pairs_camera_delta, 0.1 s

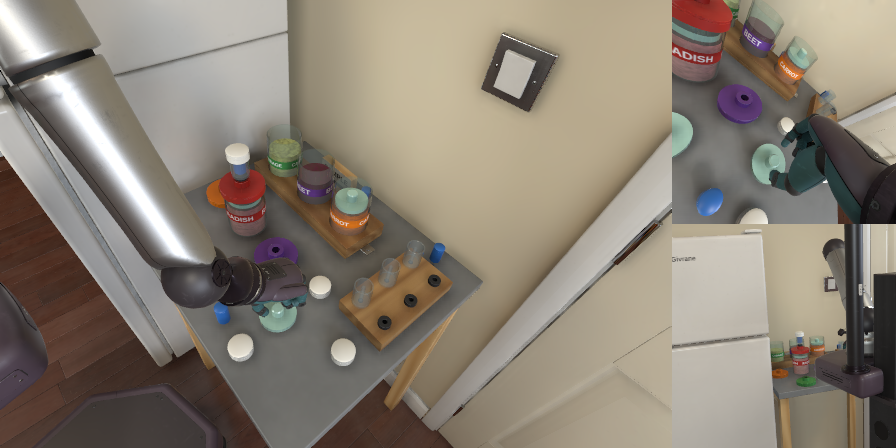R -101 134 649, -7 66 75, 74 -47 48, 25, tips 15 19 124, 15 74 126, 6 43 74, -10 40 66, -21 39 59. Camera 630, 7 -67 -74

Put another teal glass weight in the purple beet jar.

position x=-2 y=+11 z=+11 grip=-7 thumb thumb_x=+0 thumb_y=+5 thumb_z=+0 index index_x=+0 index_y=-6 index_z=+0 middle middle_x=+0 middle_y=+0 middle_z=-1 ring ring_x=+0 ring_y=+0 ring_z=+0 little little_x=+0 little_y=+0 little_z=-1
